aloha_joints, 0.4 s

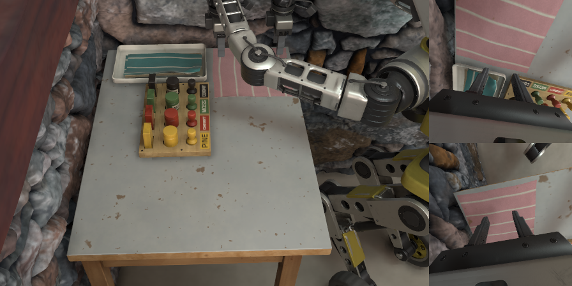R joints 103 -12 -93 52 -77 93 10, 473 110 111, 0 0 -100, -81 59 0, 51. L joints 93 30 -75 56 83 -104 -101, 579 255 112, 0 0 -100, -81 59 0, 50. Torso joints 231. Base. Camera -350 1046 1004, 52 -43 -74, -64 -77 0
[1.616, 0.528, -1.316, 0.970, 1.449, -1.821, -1.765, 0.46, 1.797, -0.214, -1.620, 0.903, -1.340, 1.631, 0.174, 0.46, 0.231, 0.000, 0.000, 0.000]

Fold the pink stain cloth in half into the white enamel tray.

[1.615, 0.536, -1.315, 0.979, 1.449, -1.821, -1.763, 0.46, 1.797, -0.219, -1.620, 0.896, -1.340, 1.632, 0.173, 0.46, 0.231, 0.000, 0.000, -0.042]
